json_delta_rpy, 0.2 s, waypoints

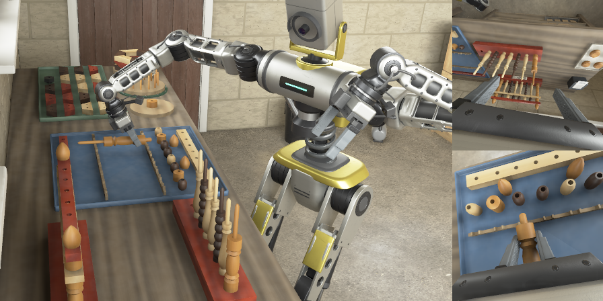R 216 -568 51, -41 24 -88, 49 87 1, 32. L 367 274 395, 41 -34 -85, 64 77 0, 110. Base. Camera 1392 913 918, -67 -61 -43, -69 72 6

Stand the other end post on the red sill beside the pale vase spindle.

{"right": {"position": {"x": 24.5, "y": 30.9, "z": 20.5}, "rotation": {"roll": -0.6, "pitch": -6.2, "yaw": 3.5}, "grip": 0.00}, "left": {"position": {"x": 0.1, "y": 0.1, "z": -0.1}}, "base": {"forward": -0.2, "left": 0.0, "turn_left": 0.0}}
